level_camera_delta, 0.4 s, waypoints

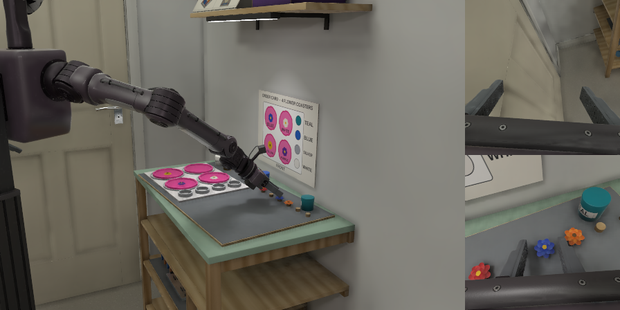R 155 542 1475, 76 63 16, 20 1 -98, 42. L -940 471 1905, 62 58 53, 33 42 -84, 110. Base. Camera 1389, 0 27 96, 100 0 0

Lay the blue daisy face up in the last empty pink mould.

R509513501500500500500 L500500500500500500500 B500500500
